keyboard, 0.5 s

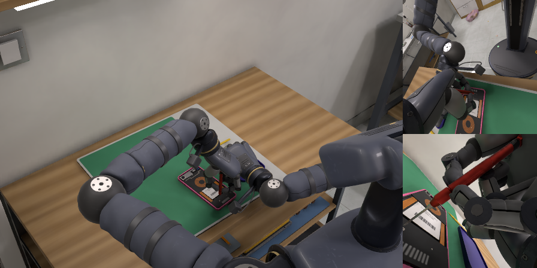R 88 960 992, -26 64 73, -52 -72 45, 0, tips 35 65 102, 21 42 64, 5 40 64, -10 38 59, -22 38 55. L 70 942 846, -15 99 1, -98 -15 13, 0, tips 18 -37 106, 19 -57 108, 6 -45 62, -10 -43 56, -22 -42 51. Base. Camera 1796, 2 66 75, 100 -2 0

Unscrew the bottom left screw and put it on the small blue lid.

L> f1 q3
